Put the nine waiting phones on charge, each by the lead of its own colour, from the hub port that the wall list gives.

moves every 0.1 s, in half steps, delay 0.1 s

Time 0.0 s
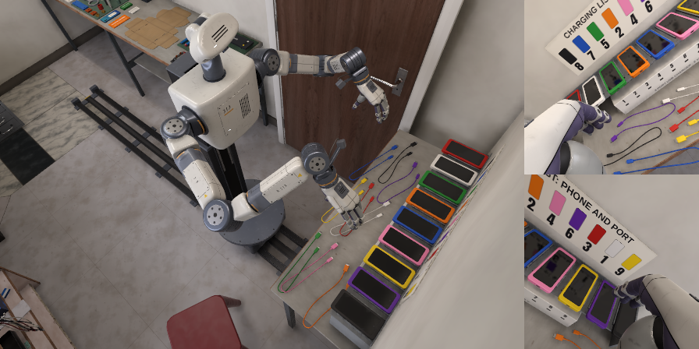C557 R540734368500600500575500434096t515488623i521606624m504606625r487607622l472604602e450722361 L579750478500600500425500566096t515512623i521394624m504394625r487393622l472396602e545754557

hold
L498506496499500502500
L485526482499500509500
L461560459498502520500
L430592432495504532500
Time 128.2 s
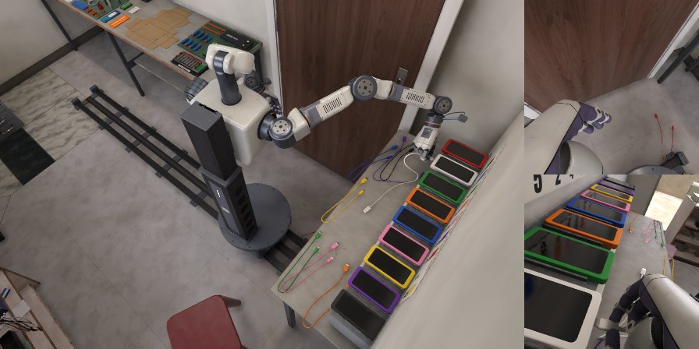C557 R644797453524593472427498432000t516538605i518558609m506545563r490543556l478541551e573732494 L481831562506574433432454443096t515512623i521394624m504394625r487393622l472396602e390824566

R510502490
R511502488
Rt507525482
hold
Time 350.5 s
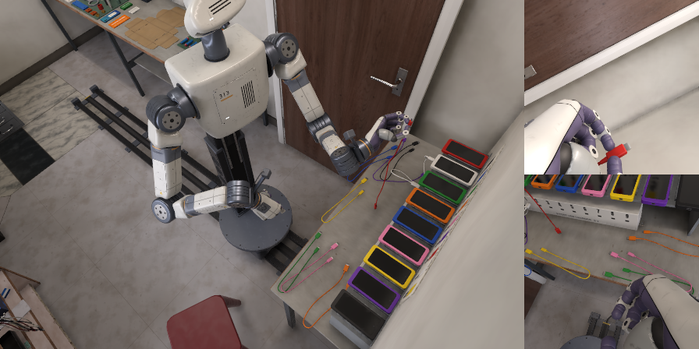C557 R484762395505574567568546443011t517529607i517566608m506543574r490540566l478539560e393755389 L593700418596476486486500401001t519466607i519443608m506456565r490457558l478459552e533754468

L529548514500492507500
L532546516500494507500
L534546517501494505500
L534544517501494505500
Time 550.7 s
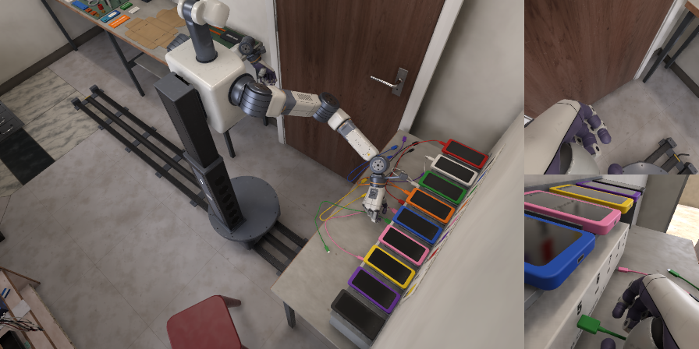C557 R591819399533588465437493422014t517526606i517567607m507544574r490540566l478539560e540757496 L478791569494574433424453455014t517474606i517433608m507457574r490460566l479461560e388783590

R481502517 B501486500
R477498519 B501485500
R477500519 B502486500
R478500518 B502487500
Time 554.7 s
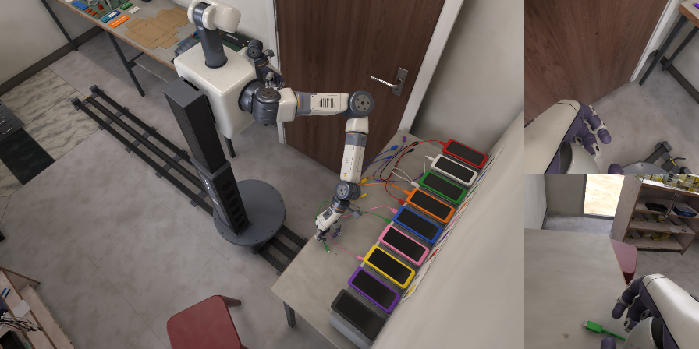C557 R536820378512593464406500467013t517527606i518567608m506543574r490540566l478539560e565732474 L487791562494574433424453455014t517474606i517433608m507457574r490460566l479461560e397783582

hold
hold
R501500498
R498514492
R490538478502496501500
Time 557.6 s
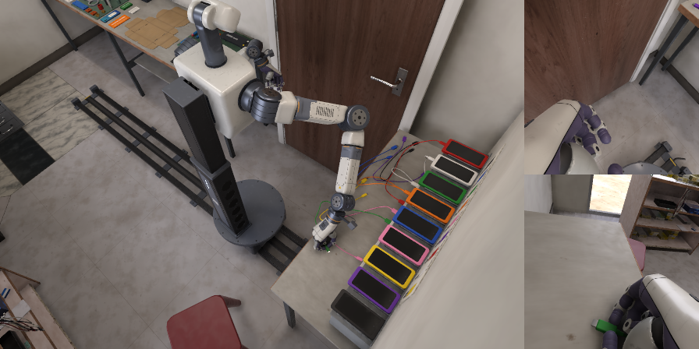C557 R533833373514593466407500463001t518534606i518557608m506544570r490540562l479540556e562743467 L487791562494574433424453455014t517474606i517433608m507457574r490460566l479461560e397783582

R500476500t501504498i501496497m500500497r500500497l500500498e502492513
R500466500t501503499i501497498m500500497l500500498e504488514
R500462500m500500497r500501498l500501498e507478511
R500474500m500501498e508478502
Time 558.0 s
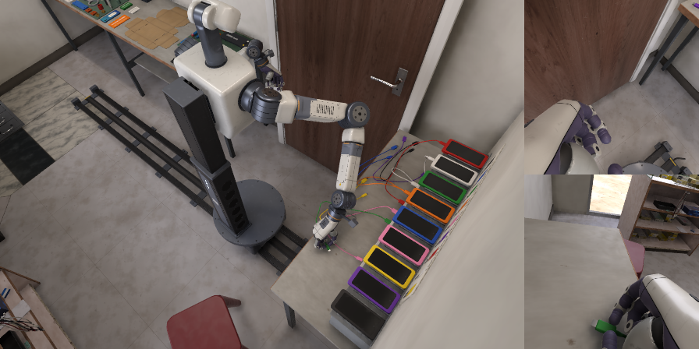C557 R534827373514593466407500463001t518534606i519557608m506544566r490540559l479540554e562742469 L487791562494574433424453455014t517474606i517433608m507457574r490460566l479461560e397783582

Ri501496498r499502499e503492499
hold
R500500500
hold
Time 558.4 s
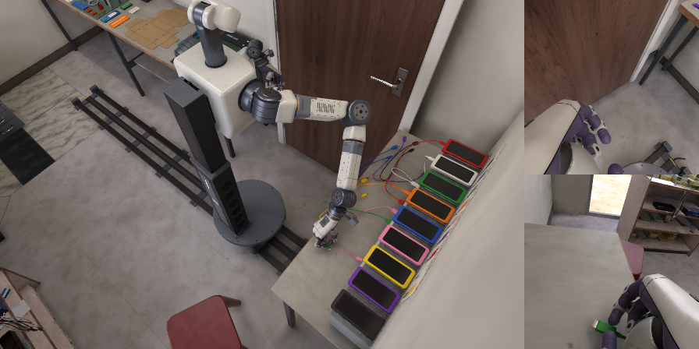C557 R534825373514593466407501463002t518534606i519557608m506545565r490542558l478541553e563739469 L487791562494574433424453455014t517474606i517433608m507457574r490460566l479461560e397783582

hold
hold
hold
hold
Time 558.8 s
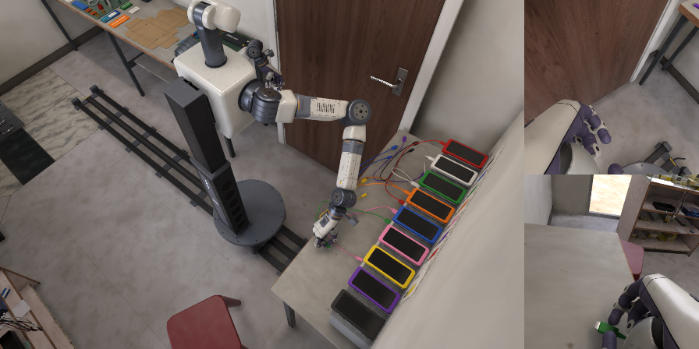C557 R534825373514593466407500463002t518534607i519556608m506545565r490542558l478541553e563739470 L487791562494574433424453455014t517474606i517433608m507457574r490460566l479461560e397783582

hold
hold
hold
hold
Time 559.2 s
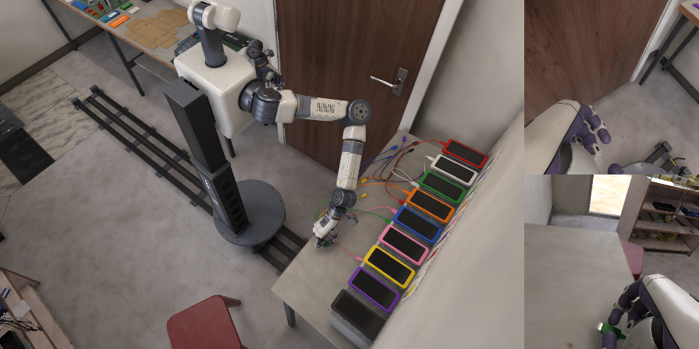C557 R534825373514593466407500463002t518534607i519556608m506545565r490542558l478541553e563739470 L487791562494574433424453455014t517474606i517433608m507457574r490460566l479461560e397783582

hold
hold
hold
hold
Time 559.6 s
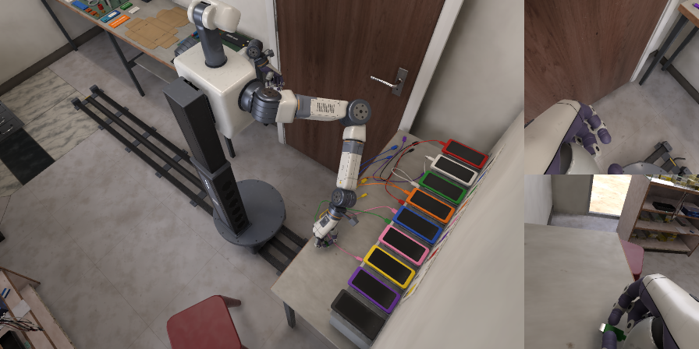C557 R534825373514593466407500463002t518534607i519556608m506545565r490542558l478541553e563739470 L487791562494574433424453455014t517474606i517433608m507457574r490460566l479461560e397783582

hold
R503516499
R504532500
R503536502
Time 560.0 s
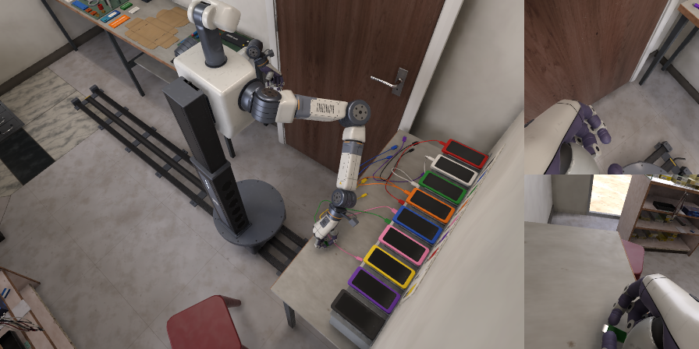C557 R534827373514593466407500463002t518534607i519556608m506545565r490542558l478541553e563740470 L487791562494574433424453455014t517474606i517433608m507457574r490460566l479461560e397783582

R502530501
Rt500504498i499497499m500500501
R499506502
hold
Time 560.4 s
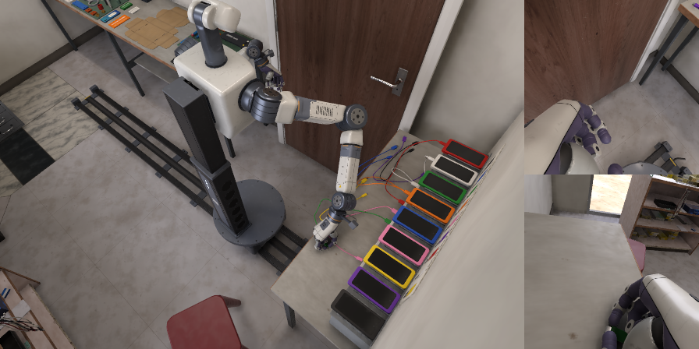C557 R534832373514593465407500463002t518534607i518557608m506545565r490542558l478541553e561745470 L487791562494574433424453455014t517474606i517433608m507457574r490460566l479461560e397783582

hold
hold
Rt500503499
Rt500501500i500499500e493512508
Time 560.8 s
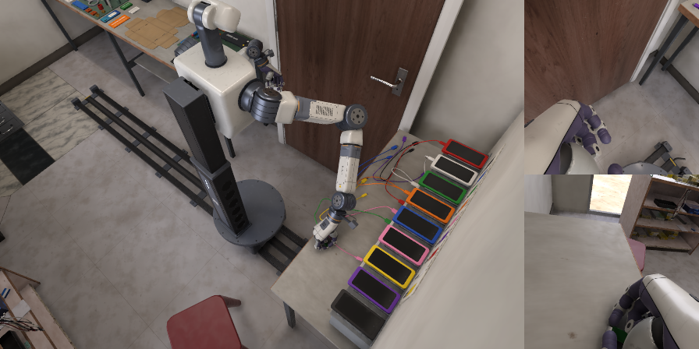C557 R534832373514593466407500463002t518534606i518557608m506544565r490542558l478541553e561745470 L487791562494574433424453455014t517474606i517433608m507457574r490460566l479461560e397783582

Rt500499500i500501500
R501500498t500496501i500503500
Rt500494501i499506500
Rt500494500i499509500m500499504r500500502l500499502
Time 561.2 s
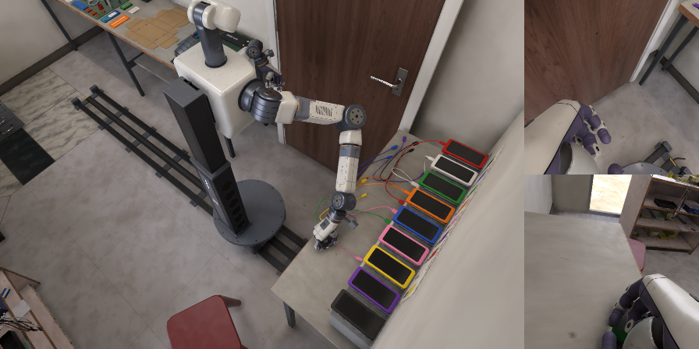C557 R534832373514593466407500463005t518532607i518559608m506545565r490542558l478541553e560747471 L487791562494574433424453455014t517474606i517433608m507457574r490460566l479461560e397783582

Rm500500506l500500503
Rt499498499m500500506r500499506l500499503
Rt499500500m500500505l500500503
Ri500500499r500499505e492512509
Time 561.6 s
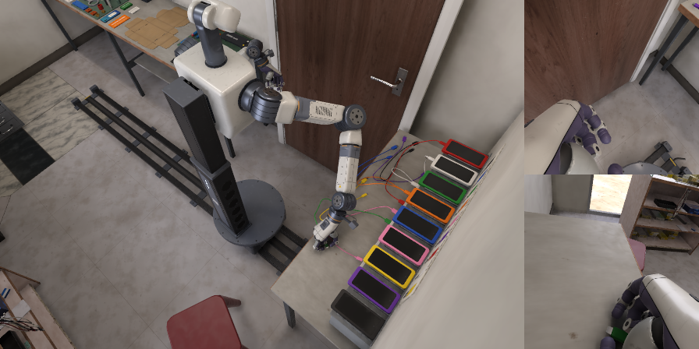C557 R534832373514593466407500463013t517527606i517567608m506544572r490541563l478540556e560747471 L487791562494574433424453455014t517474606i517433608m507457574r490460566l479461560e397783582

Rr500500502
Rr500500502l501500501e490516513
R500498500
R499490502l500500501e492510514
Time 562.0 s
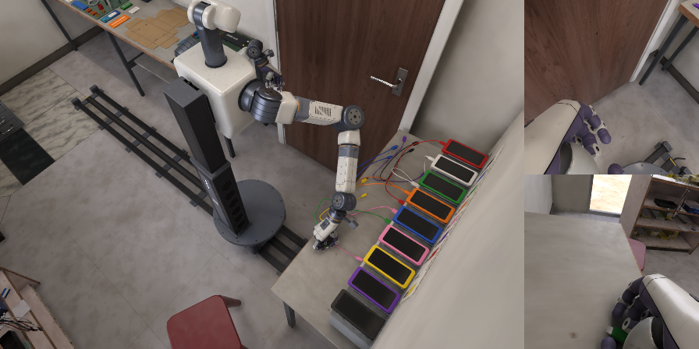C557 R534832373514593466407500463013t517528607i517567607m506544574r490540566l478540558e559749472 L487791562494574433424453455014t517474606i517433608m507457574r490460566l479461560e397783582

R500478504l500499501e495502518
R502466513e500488523
R508460523e507472527
R508458530l501500501e508468534
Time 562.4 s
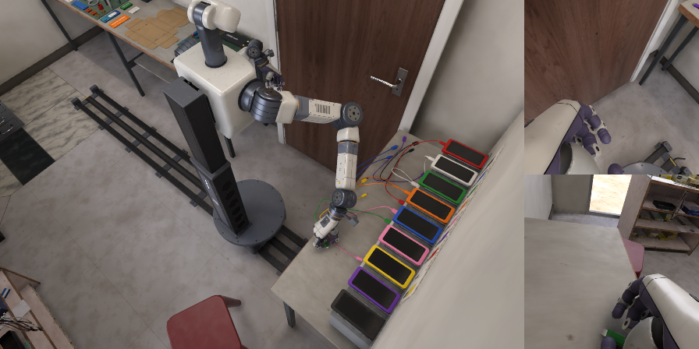C557 R535827375514593466407501463013t517528607i517567607m506544574r490540566l478539559e558749476 L487791562494574433424453455014t517474606i517433608m507457574r490460566l479461560e397783582

R508462530e506470534
R505476519
hold
hold
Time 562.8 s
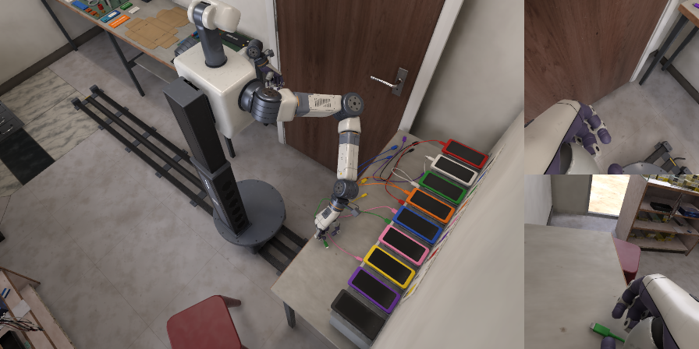C557 R536820380514593466407501463013t517528607i517567607m506544574r490540566l479539560e559743482 L487791562494574433424453455014t517474606i517433608m507457574r490460566l479461560e397783582

hold
hold
R491526495499504502500
R483550490499508502500
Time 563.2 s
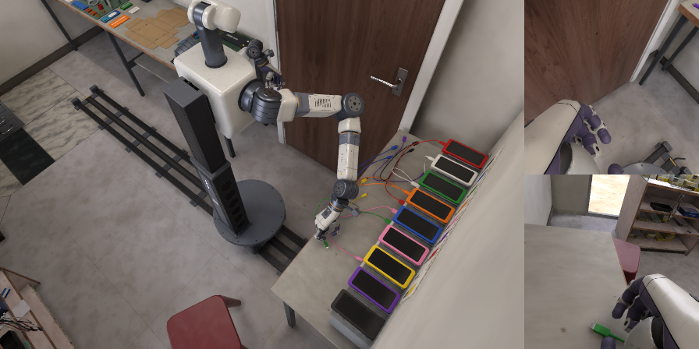C557 R536821380514593465407500463013t517528607i517567607m506544574r490540566l479539560e559743482 L487791562494574433424453455014t517474606i517433608m507457574r490460566l479461560e397783582

R484554491499508502500
R491546495500506500500
R497534498
R498524499
